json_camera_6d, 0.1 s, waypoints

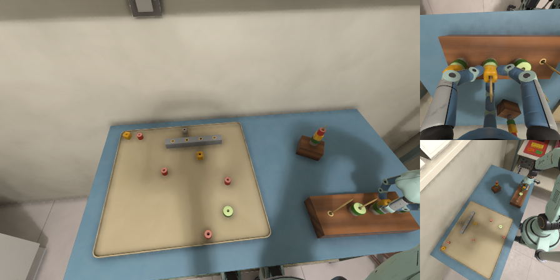R 524 186 556, -1 62 79, -89 -36 27, 26, tips 0 -21 146, 19 11 146, -18 11 147. Base. Camera 1469, 0 -62 -79
{"arm": {"position": [0.524, 0.186, 0.556], "rotation": [-0.448, 0.700, -0.556, -0.894, -0.355, 0.273], "gripper": 0.026, "thumb": [0.000, -0.021, 0.146], "index": [0.019, 0.011, 0.146], "middle": [-0.018, 0.011, 0.147]}, "base": [0.000, 0.000, 0.000]}

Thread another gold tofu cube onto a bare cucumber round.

{"arm": {"position": [0.524, 0.187, 0.557], "rotation": [-0.462, 0.695, -0.550, -0.887, -0.365, 0.283], "gripper": 0.030, "thumb": [0.000, -0.024, 0.146], "index": [0.021, 0.013, 0.146], "middle": [-0.021, 0.011, 0.147]}, "base": [0.000, 0.001, 0.000]}
